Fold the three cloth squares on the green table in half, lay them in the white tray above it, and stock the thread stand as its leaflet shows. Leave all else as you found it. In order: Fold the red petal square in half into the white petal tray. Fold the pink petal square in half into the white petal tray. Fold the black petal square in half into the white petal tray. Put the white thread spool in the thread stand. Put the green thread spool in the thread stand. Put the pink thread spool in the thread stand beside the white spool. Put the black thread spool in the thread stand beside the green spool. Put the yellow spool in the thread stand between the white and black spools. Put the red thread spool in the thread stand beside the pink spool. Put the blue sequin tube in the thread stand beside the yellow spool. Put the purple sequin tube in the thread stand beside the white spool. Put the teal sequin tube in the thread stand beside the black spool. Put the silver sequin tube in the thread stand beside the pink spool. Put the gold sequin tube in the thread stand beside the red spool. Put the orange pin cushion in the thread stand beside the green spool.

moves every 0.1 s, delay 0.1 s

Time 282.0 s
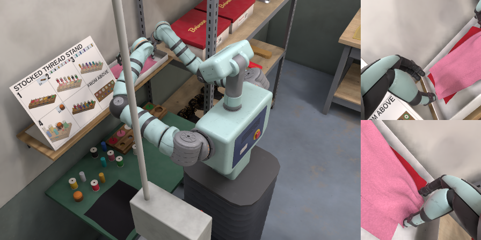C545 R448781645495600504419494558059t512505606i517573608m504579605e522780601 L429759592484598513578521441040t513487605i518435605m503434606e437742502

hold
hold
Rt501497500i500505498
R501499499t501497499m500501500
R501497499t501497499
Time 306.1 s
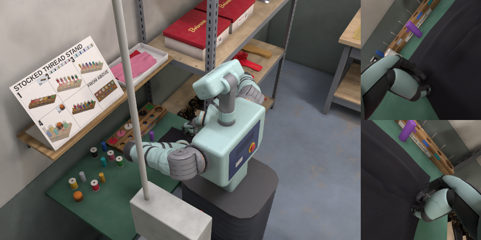C545 R499888601498600500421499561017t513528602i517553604m504561604e574807621 L473888555498600501579502438016t513471603i517445604m503439605e441807503

Rt500492502i500506501m500499501 Lt499511502i500495501m500500501
Rt499493501i500505501 Lt499510502i500494501
Rt499492500 Lt500511501
Rt499492500 Lt500512501i500496500
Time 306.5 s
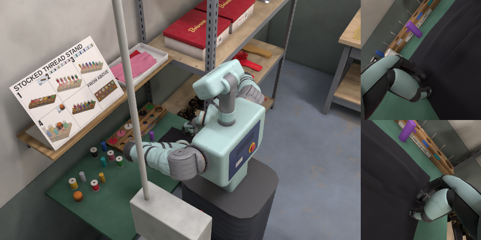C545 R499888601498600500421499562024t513523604i517559605m503561605e574807621 L474888555498600501579502438021t513474603i518442605m503439605e441807503

Rt500493501 Lt500512501
Rt500501501i500498500m500499500 Lt500504501i500502500m500503500
Rt501504500i500497500 Lt500499501i500502500m500501500
Rt501513497i500491498m500495499 Lt501490499i500508499m500504499
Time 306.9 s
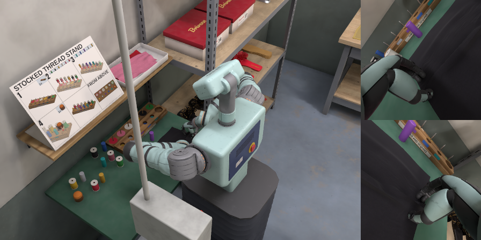C545 R499888600499600499421499562030t512518604i517559605m503562605e574807621 L473888555498600501579502438027t513479603i518439605m503439605e441807503

Rt502521494i500486496m500492498 Lt501482495i500512497m500507498
Rt502521494i500486496m500491498 Lt502481494i500513497m500508498
Rm500491498 Lt502483494m500506498
Ri500495498m500492499 Lt501491497i499506498m500506499
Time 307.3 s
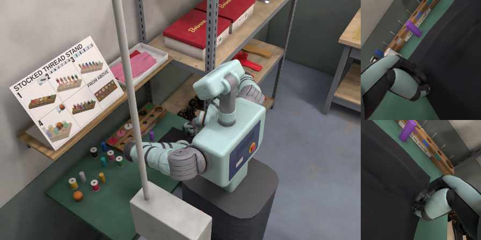C545 R500888600499600499421499562005t514535600i518547603m503559604e573807621 L474888555498600501579502438005t514465601i518451603m503445603e441807503

Rt501507498i499494498m500492499
Ri499493497 Lt501492497i500506498m500504500
Rt501508497i499492497m500493499 Lt501491497i500508498m500503500
Rt501509497i500490497
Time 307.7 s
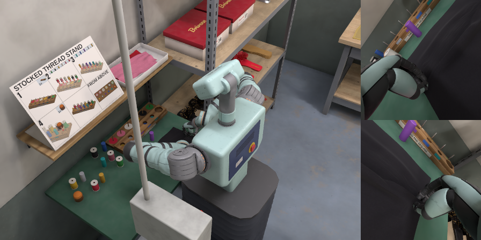C545 R500888600499600499421499562002t514536601i517548603m503554604e574807621 L474888555498600501579502438000t514462600i517451603m503450603e441807503

Rt501509496m500494499 Lt501491497m500502500
Rt501510496m501493499 Lt501490496i499510497m500503500
Ri499489496 Lt501489496
Rt501511496 Li500511496
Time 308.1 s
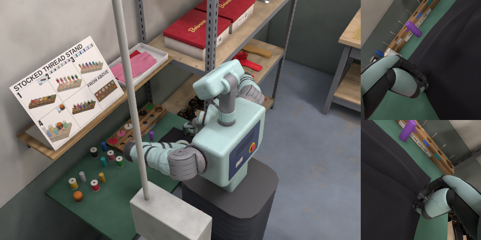C545 R500888600499600499421499562000t514536601i518548604m504549604e574807621 L474888555498600501579502438000t513462601i517451604m503453603e441807503

Rt501509497i499490497 L500501499500500500500i500511496m501502499
Rt500505499i500493498m500499500 L497501501501500501500t501495497i500507497m500499500
Rt500502500i500495499 L494501503502500503500t499508502i500497500m500491502e500507495
Rt500500501i500496499 L493501503503500505500t499518503i500489501m500486502e501511493
Rt499498501i500497500m500500501 L495499502504500505500t499520503i500486502m500487502e502511493
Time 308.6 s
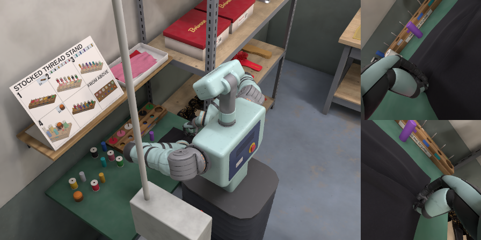C545 R500888600499600499421499562000t514536602i518547605m504549604e574807621 L473888556497600503579504438000t514463601i517453603m503452603e441808502

Rt499497501i500498500 L497500501504500505500t499520502e502511493
L499500500503500504500t499518501i500496500m500497500e502512493
L499500499502500502500t499518501
Rt500498501 L499501499t499516501e501508494
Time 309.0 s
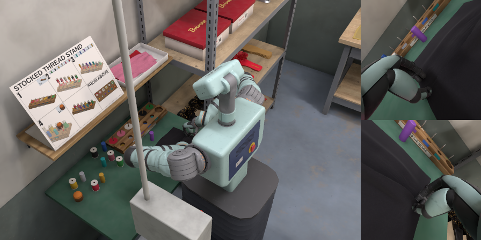C545 R499888600499600499421499562002t513533603i518546605m504548604e574807621 L471888557490599508578513439025t513477603i517439605m503439605e441813499

L500501499500500500500t498514501e501506495
L501502498499500499500t498513502
hold
hold
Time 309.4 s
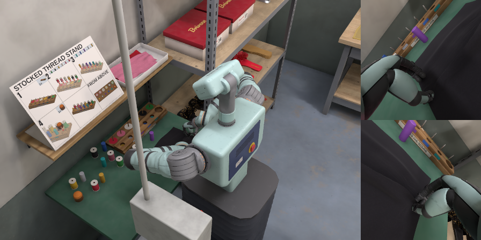C545 R499888600499600499421499562002t513533604i518546605m504548605e574807621 L470887557490599508578513439030t513482603i517439605m503439605e441814497

L501499498499500498500t499520500i500493500m500493500
L502496497497500497500t499527498i500488500m500488500
L502495498497500497500t499524497
L501494499498500497500t500506499
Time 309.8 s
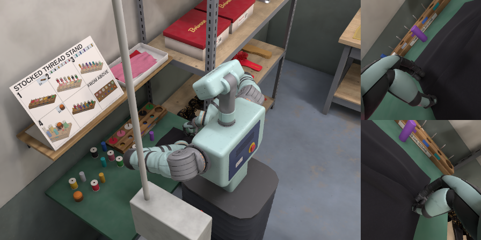C545 R499888600499600499421500562002t513533604i518546605m504548605e574807621 L471887557493600506579509439051t512497604i517433605m503433605e440813497

L501495499498500496500t500492501
L502498498497500496500t501488502
Lt501491501
L501499499499500499500
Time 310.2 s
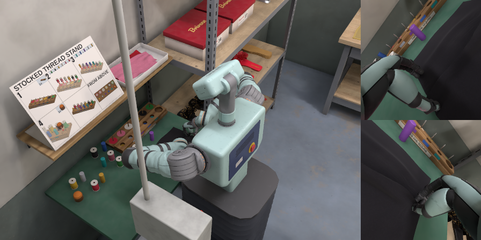C545 R499888600499600499421499562002t513533604i518546605m504548605e574807621 L471886557498600502579502439059t512499604i517427605m503427605e439811497

L501499499t500497500
hold
hold
L500499499
L500499499500500499500
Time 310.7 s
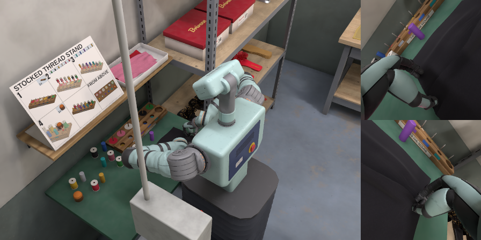C545 R499888600499600499421499562002t513533604i518546605m504548605e574807621 L471886556499600501579501439054t513494604i517427605m503427605e439811497

L500498499499500498500
L501497499498500497500
L502496498497500495500
L502496497495500494500
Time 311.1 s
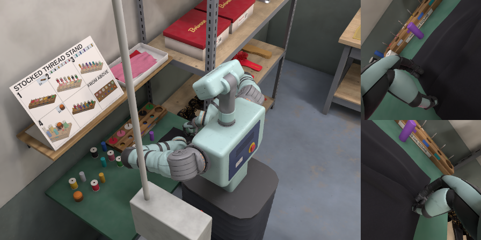C545 R499888600499600499421499562002t513533604i518546605m504548605e574807621 L472885556503600498579497439054t513494604i517427605m503427605e438811497

L501497498495500493500
L501498498495500493500e497492501
L502500498496500494500
L502503499496500495500
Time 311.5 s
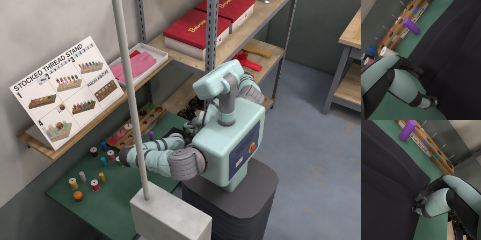C545 R499888600499600499421500562002t513533604i518546605m504548605e574807621 L473885555513599491578484439054t513494604i517427605m503427605e437808497

L501504499497500496500
L499503500
L496501501499500499500
L495500503
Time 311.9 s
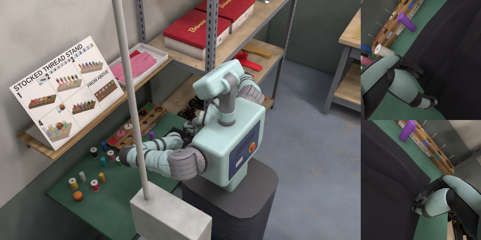C545 R500888600499600499421499562002t513533604i518547605m504549605e574807621 L473886556517598487577478440052t513494604i518429605m503428605e437808497

Ri500499500 L493500504
L492500505i500496500m500498501
L492500505
L492500504i501494500m500497501
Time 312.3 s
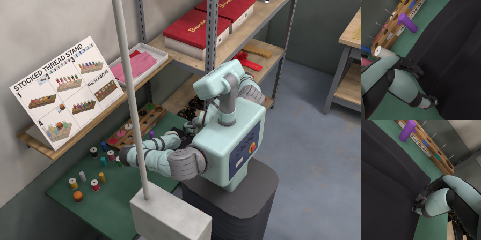C545 R500888600499600499421499562002t513533604i518547605m504549605e574807621 L470886557517597486577478440051t513494604i517431605m504430605e437807497

L494500503m500496501
L496500502i501494500m500495501
Li500493500m500495501
Lm500494500
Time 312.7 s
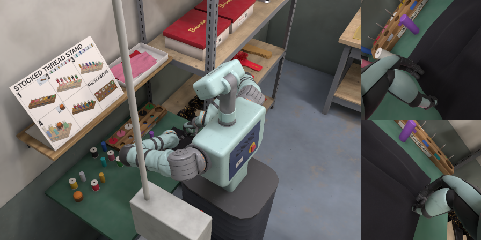C545 R500888600499600499421499562002t513532604i518547605m504549605e574807621 L468886559518598486577478440052t513494604i518429605m504430605e437807497

hold
Li500494500
Lm500495501
L499501499501500501500i500494500
L499502498503500504500i500493500
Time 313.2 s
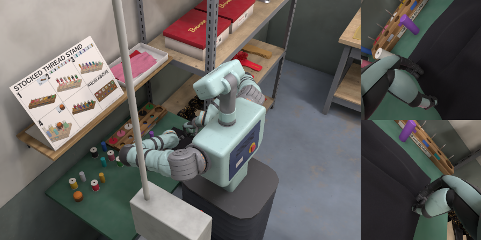C545 R500888600499600499421499562002t513532604i518547605m504549605e574807621 L468886559517598487577478440054t513494604i518428605m503427605e437807497

L500504498505500507500
L501505498506500508500
L501505498506500508500
L500506498505500507500
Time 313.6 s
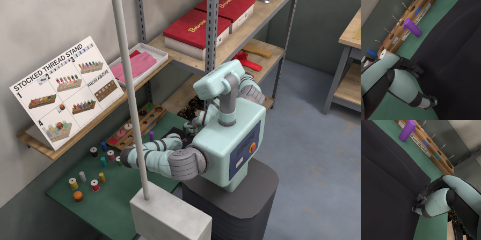C545 R500888600498600499421499562003t513532604i518547605m504549605e574807621 L469887559507600495578491438054t513494604i518426606m504427605e437809497

L500506498504500506500t500496500i500499499m500501500e504506502
L501505498i500502499m500503500
L502504497t500495500i500506500m500505500
L503503496t500495500
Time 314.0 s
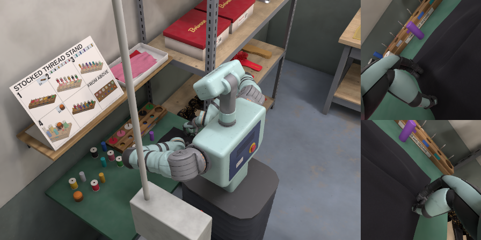C545 R500888600498600499421499562003t513532604i518547605m504549605e573807621 L469888559500600500579500438053t513493604i518426605m504428605e439811497

L504503495t500492500i500509500m500500501
L505503495t500495500i500512500
L505503495t500495500m499500500
Lt500496500i500505500m500501500
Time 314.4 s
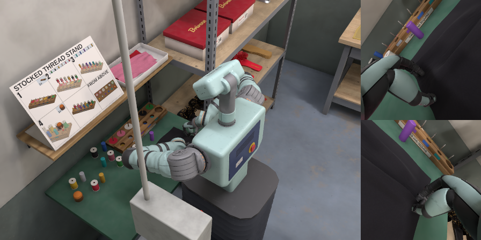C545 R500888600499600499421499562003t513532604i518546605m504549605e574807621 L470888558500600500579500438047t513488604i518433606m504424605e439812497

L503504497500500499500t500496500i500501500m500501500
Li500501500
Lt500496500i500500499
L501503498i500499500m500501500
